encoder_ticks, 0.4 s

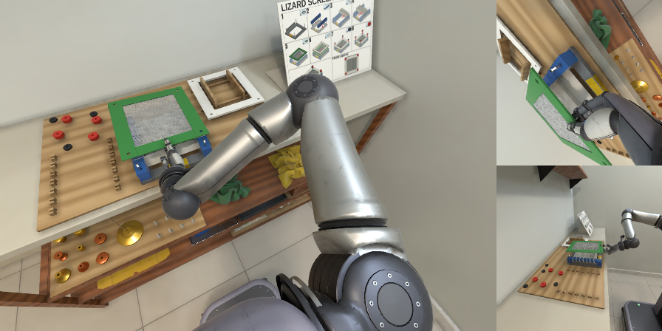R joints 104 25 59 125 18 86 120, 522 -7 996, 96 -1 28, 28 3 -96, 0, tips 13 33 104, 19 45 104, 5 45 105, -9 36 47. Torso joints 753. Base. Head -27 56. Camera 115 -33 1415, 50 -25 -83, -45 -89 0
3236,2336,2723,3472,2255,3023,3408,0,13,33,104,19,45,104,5,45,105,-9,36,47,753,0,0,2048,1746,2680

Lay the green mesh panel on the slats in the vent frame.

3228,2332,2718,3469,2245,3027,3414,0,15,53,95,18,40,103,4,38,102,-9,36,47,753,0,0,2048,1746,2680
